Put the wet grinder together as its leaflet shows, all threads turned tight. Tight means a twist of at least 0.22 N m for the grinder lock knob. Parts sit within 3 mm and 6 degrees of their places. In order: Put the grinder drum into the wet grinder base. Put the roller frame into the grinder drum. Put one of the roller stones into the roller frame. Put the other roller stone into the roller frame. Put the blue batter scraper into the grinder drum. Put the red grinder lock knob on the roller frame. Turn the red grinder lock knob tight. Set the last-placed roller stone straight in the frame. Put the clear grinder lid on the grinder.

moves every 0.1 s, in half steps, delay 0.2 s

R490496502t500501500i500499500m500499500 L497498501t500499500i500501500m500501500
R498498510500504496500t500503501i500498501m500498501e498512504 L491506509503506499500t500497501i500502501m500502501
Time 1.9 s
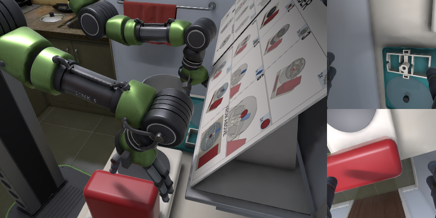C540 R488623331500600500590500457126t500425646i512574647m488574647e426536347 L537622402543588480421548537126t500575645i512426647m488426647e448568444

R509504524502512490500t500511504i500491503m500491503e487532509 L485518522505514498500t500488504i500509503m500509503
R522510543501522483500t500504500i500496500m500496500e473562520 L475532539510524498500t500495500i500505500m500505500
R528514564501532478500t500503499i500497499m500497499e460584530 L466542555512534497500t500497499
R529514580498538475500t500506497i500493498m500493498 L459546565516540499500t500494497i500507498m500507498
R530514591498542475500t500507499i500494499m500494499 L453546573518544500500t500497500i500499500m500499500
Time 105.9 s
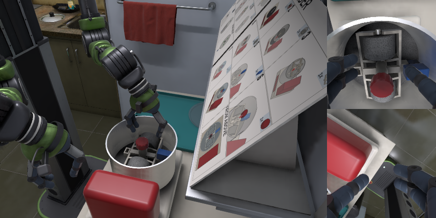C540 R443620332500600500409500459035t500473645i512525646m488525646e386603390 L488637388500600499594499467070t500545645i512457647m488457647e435599471

L499558506
L498550504t500495500i500504500m500504500
L499534502t500488500i500512500m500512500
Lt500488500i500512500
Lt500496500i500503500m500503500
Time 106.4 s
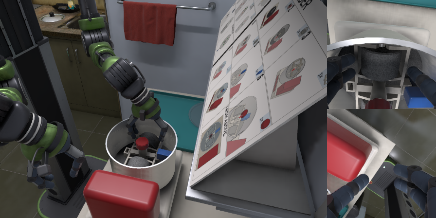C540 R443620332500600500409500459035t500473645i512525646m488525646e386603390 L489647390500600500597500476071t500544645i512456647m488456647e434600472

Lt500490498i500508499m500507499
Lt500496499i500503499m500503499
Lt500495499i500505499m500505499
Lt500496500i500505500m500505500
hold
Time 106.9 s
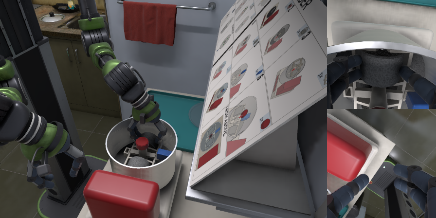C540 R443620332500600500409500459035t500473645i512525646m488525646e386603390 L489649390500600500597500476052t500534645i512465646m488465646e434600472

L499498502
L498496499
L499498497m500504499
Lt500494499i500505499
L499502497m500504499
Lt500496500i500504500m500503500
Lt500499500i500501500m500501500
L499500502t500501500i500499500m500499500
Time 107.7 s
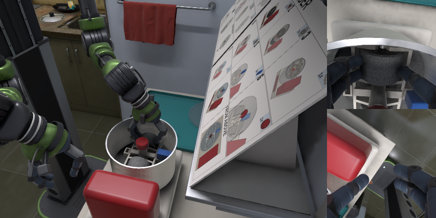C540 R443620332500600500409500459035t500473645i512525646m488525646e386603390 L489648389500600500597500476050t500533645i512466647m488466646e435599472

L499500502t500503500i500498500m500498500
Lt500504500i500496500m500496500
Lt500505500i500495500m500495500
L498496504t500504500
L498476504t500506500i500495500m500495500
L498454504i500497500
L499442502t500504500i500497500m500497500
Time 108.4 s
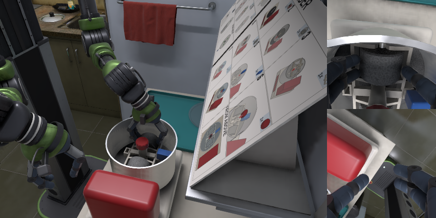C540 R443620332500600500409500459035t500473645i512525646m488525646e386603390 L489648389500600500597500476061t500539645i512460647m488461646e435599472

L499442502
L499458502
hold
hold
hold
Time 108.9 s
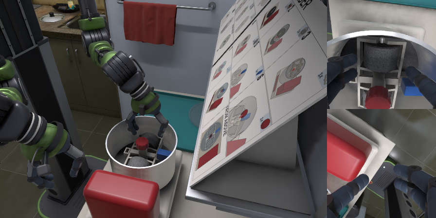C540 R443620332500600500409500459035t500473645i512525646m488525646e386603390 L489639389500600499597499476069t500544645i512457647m488458646e435599471

hold
hold
L503474508t500499500i500501500m500501500
L510450516498498499500
L527436532497498496500t500495500i500503500m500503500
L544440552497496496500t500496500i500503500m500503500
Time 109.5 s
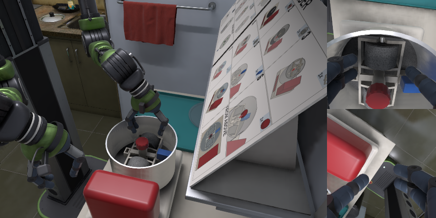C540 R443620332500600500409500459035t500473645i512525646m488525646e386603390 L489636390500600499597499476068t500543645i512457647m488458646e435599471

L565458572498494495500t500494500i500504500m500504500
L582478589498492495500t500488499i500510499m500510499
L591502598498490495500t500498500i500502500m500502500
L593520599496488494500t500492499i500507499m500507499
L591536598497488496500t500503501i500501501m500500501
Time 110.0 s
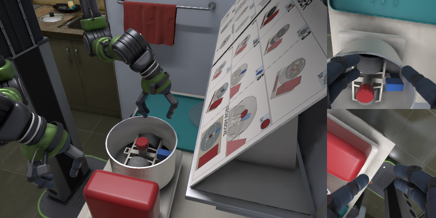C540 R443620332500600500409500459035t500473645i512525646m488525646e386603390 L501627402503600498598496479051t500533645i512465646m488465646e437600476

L589546597497486496500t500500501i500503501m500502501
L587556593496484498500
L583564592496484498500t500498500i500503500m500503500
L579570590498484499500t500495499i500504499m500503499
L578576589497482501500t500497500m500504500
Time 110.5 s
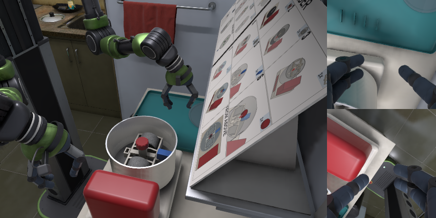C540 R443620332500600500409500459035t500473645i512525646m488525646e386603390 L519636421505600496599495489049t500534646i512468647m488467647e438601483

L573580589497482501500t500495499i500504499m500504499
L570580590497482501500t500490498i500509499m500508499
L568580591496486500500t500499500i500501500m500501500
L570576592496488500500t500494499i500504499m500505499
L573574594496490500500t500503502i500499501m500500501
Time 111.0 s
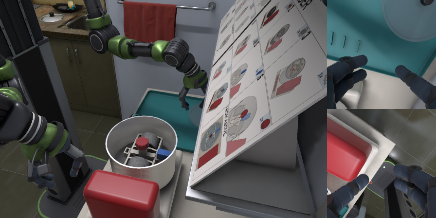C540 R443620332500600500409500459035t500473645i512525646m488525646e386603390 L535652439504600494600496501033t500525644i512475646m488474646e441601486

L577572591496490503500t500502501
L578568587496492503500
L577562580496494503500
L566550566496498503500
L551536551496498503500
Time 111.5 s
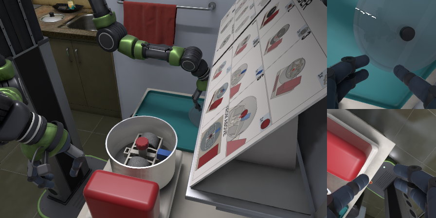C540 R443620332500600500409500459035t500473645i512525646m488525646e386603390 L551667457503600491600498508035t500527645i512474647m488474647e452598487

L531520532
hold
hold
hold
hold
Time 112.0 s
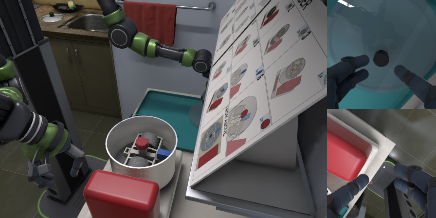C540 R443620332500600500409500459035t500473645i512525646m488525646e386603390 L559673465501599490600500509036t500527645i512474647m488474647e459596488

hold
L499516497
L497534496
L497542496
L496540498t500496500i500505500m500505500
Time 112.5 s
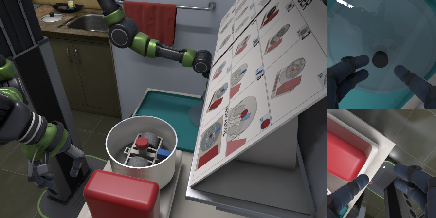C540 R443620332500600500409500459035t500473645i512525646m488525646e386603390 L559675465501599490600500509036t500527645i512474647m488474647e460595488

L498528499t500488500i500512500m500512500
Lt500492498i500506498m500506498
L499506502t500498500i500503500m500503500
Lt500497499i500504499m500503499
Lt500485495i500513497m500512497
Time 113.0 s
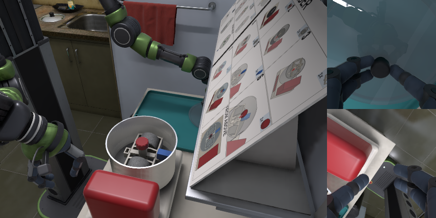C540 R443620332500600500409500459035t500473645i512525646m488525646e386603390 L559681464501599490600500509022t500520645i512480646m488481646e462594487

L497496501t500474488i500521492m500520492
L496476498t500470484i500525489m500523490
L490452493t500476489i500520492m500518493
L471430478500498496500t500482492i500517493m500514494
L446418459m500514495
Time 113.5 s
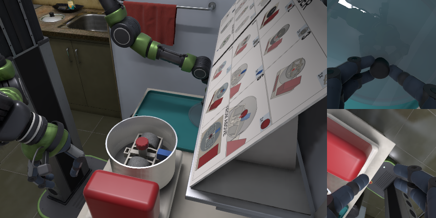C540 R443620332500600500409500459035t500473645i512525646m488525646e386603390 L559679464501599490600500509016t500517644i512482646m488484646e461595487

L426412446498496495500t500480491i500519492m500516493
L418404440497496496500t500477489i500522491m500518492
L416400439495496497500t500475488i500524490m500521491
L416396439494496499500
L419394438492498503500m500520491
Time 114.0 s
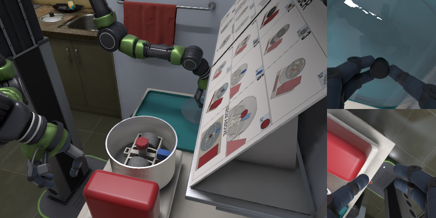C540 R442620332500600500409500459035t500473645i512525646m488525646e386603390 L546661454505599489599497512016t500517644i512482646m488484646e445600488

L420394434489498504500i500523490
L422396431489498506500
L422400426487498505500
L423406420487498505500
L422414413489496506500
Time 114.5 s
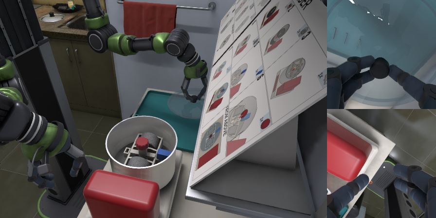C540 R443620332500600500409500459035t500473645i512525646m488525646e386603390 L530640440504598482599499514016t500517644i512482646m488484646e436602489

L421424404490496507500
L419432398
L417446393498496504500
L416456388504496502500
L415468385506496501500
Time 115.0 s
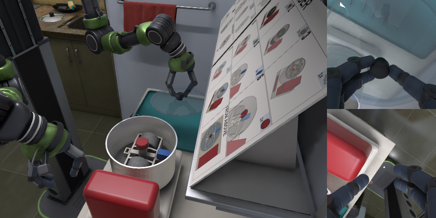C540 R443620332500600500409500459035t500473645i512525646m488525646e386603390 L514625420501597477599502516016t500517644i512482646m488484646e436602484

L414478382511496501500
L414488381511498501500
L417496380512498499500
L421504381512498499500
L427506387511498501500
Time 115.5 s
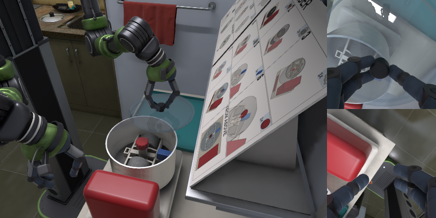C540 R443620332500600500409500459035t500473645i512525646m488525646e386603390 L497621396502599484598501519016t500517644i512482646m488484646e438599471

L439508403509500500500
L454506428t500476489
L473504459
L486502482
hold
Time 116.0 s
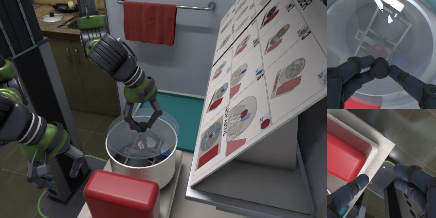C540 R443620331500600500409500459035t500473645i512525646m488525646e386603390 L486623377503599490598499519016t500517644i512482646m488484646e438593457

hold
hold
L499496502
L501504503501500503500
L504516502503500508500
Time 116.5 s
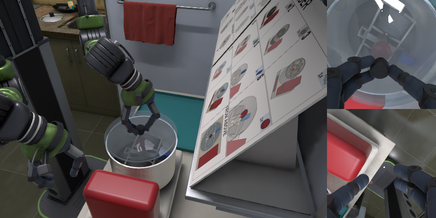C540 R443620332500600500409500459035t500473645i512525646m488525646e386603390 L485623376502599490598500519016t500517644i512482646m488484646e438593456

L504526502502500510500
L503532504
L500528504
hold
L498506504
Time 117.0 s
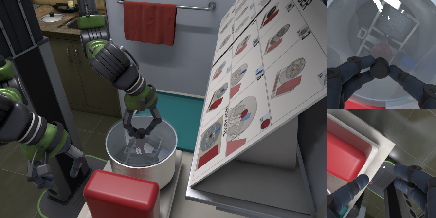C540 R443620332500600500409500459035t500473645i512525646m488525646e386603390 L486628376498600491598504519016t500517644i512482646m488484646e439593456

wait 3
Lt500488495i500513495m500510496
Lt500501500i500501500m500501500
Lt500501500i500499500m500499500
L498498504t500502500i500497500m500497500
Lt500503500i500496500m500496500
Lt500506500i500494500m500493500
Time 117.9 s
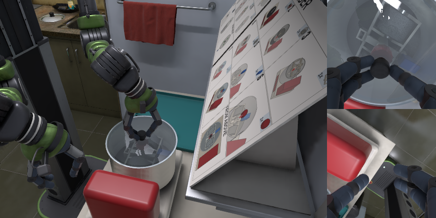C540 R443620332500600500409500459035t500473645i512525646m488525646e386603390 L486629376498600491598504519020t500519644i512481647m488483646e439593456

Lt500507501m500493500
L499494502t500505501
L499474502t500504501i500497500m500496501
L498450504t500503501i500497500m500496501
L488434516500504500500t500503500m500497500
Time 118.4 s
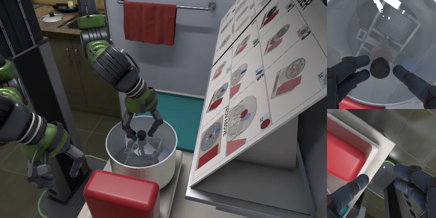C540 R443620332500600500409500459035t500473645i512525646m488525646e386603390 L486629376498600491598504519034t500526645i512474647m488475646e439593456

L478430532500510500500t500504500i500497500m500496500
L460436558500518500500
L446444578500526500500t500503500i500497500m500497500
L437456592500530500500t500503500i500497500m500497500
L436466594502530501500t500503500i500497500m500497500
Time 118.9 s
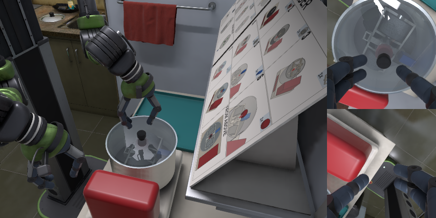C540 R443620331500600500409500459035t500473645i512525646m488525646e386603390 L482617381497600490599504513043t500531646i512471647m488470647e437595460

L445476580502526501500
L458484562502520501500
L473492538
hold
hold
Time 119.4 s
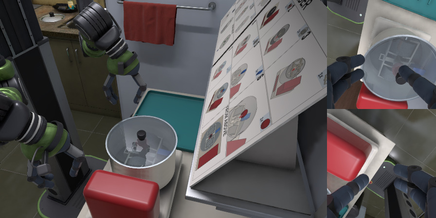C540 R442620332500600500409500459035t500473645i512525646m488525646e386603390 L471611397496600491600504495049t500534645i512468647m488467647e431600473

hold
hold
hold
hold
L498500504
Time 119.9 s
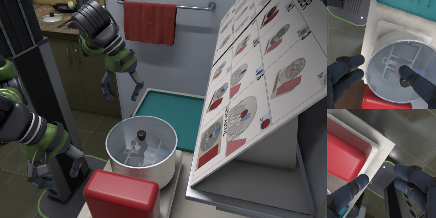C540 R443620332500600500409500459035t500473645i512525646m488525646e386603390 L470611398495600492600504493049t500534645i512468647m488467647e431600473

hold
hold
hold
hold
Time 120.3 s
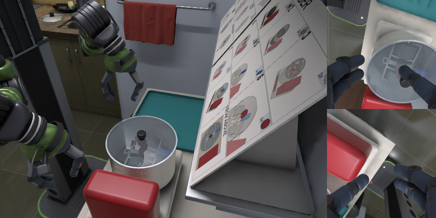C540 R443620332500600500409500459035t500473645i512525646m488525646e386603390 L470611399495600492600504493049t500534645i512468647m488467647e431600473

L498498504
done
